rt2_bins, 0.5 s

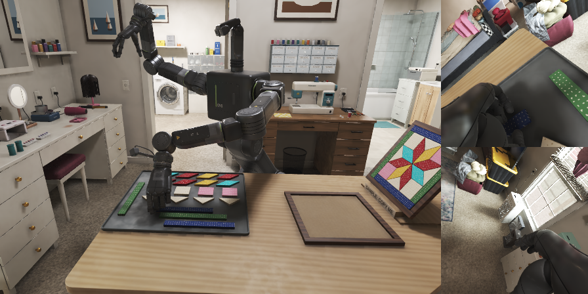R 344 -395 474, 0 0 -100, 100 0 0, 96, tips 15 -12 123, 21 106 124, 4 106 125, -13 107 122, -28 104 102. L 636 184 8, 0 0 -100, -76 -65 0, 17, tips 17 -24 107, 17 -69 108, 6 -44 75, -10 -40 66, -21 -39 60. Base. Camera 1059 851 514, -69 -63 -35, -67 74 1

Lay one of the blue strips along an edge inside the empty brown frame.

0 128 128 128 128 128 128 0 128 128 128 128 128 128 128 128 128 128 128 128 128 128 128 128 128 126 128 128 128 222 129 125 128 129 131 128 128 128 128 128 128 128 128 128 128 128 128 128
